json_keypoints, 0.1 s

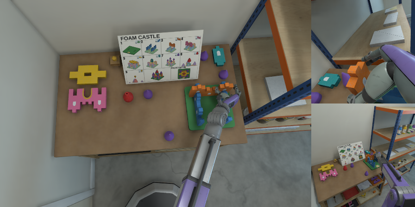R 587 -648 951, 79 -29 -53, -36 -93 -3, 81, tips 15 -1 122, 24 95 122, 6 95 123, -8 30 71, -18 31 64. Base. Camera 395 -154 2004, 25 -12 -96, -44 -90 0
{"arm": {"points": [491.4, -613.5, 1015.1, 604.9, -600.9, 952.4, 568.7, -695.4, 949.7], "thumb": [15.3, -1.0, 121.7], "index": [24.2, 95.3, 121.6], "middle": [6.4, 95.2, 123.3], "ring": [-8.4, 29.8, 71.5], "little": [-17.8, 30.8, 63.9]}, "base": [0.0, 0.0, 0.000]}

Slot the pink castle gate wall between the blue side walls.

{"arm": {"points": [491.3, -613.3, 1031.4, 604.5, -601.6, 968.7, 568.9, -694.5, 966.0], "thumb": [14.7, 0.5, 121.7], "index": [23.2, 94.6, 121.7], "middle": [6.3, 95.8, 123.3], "ring": [-8.4, 30.8, 74.6], "little": [-17.6, 31.5, 66.9]}, "base": [-0.2, -0.2, 0.000]}
